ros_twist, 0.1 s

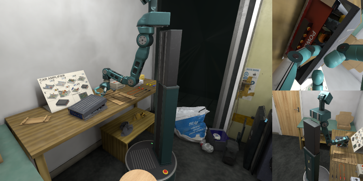R 459 -126 922, 52 53 -67, 47 47 74, 10, tips 0 0 152, 17 10 113, -17 10 112. Base. Camera 389 1072 1422, -20 -91 -35, -98 22 0

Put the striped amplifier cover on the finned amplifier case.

twist: {linear: {x: -0.007, y: 0.001, z: -0.027}, angular: {x: 0.00, y: 0.00, z: 0.00}}
gripper: {position: 0.011}
thumb: {thumb_x: 0.000, thumb_y: 0.003, thumb_z: 0.010}
index: {index_x: 0.000, index_y: 0.000, index_z: 0.000}
middle: {middle_x: 0.000, middle_y: 0.000, middle_z: 0.000}
cmd_vel: {linear: {x: 0.000, y: 0.000}, angular: {z: 0.00}}
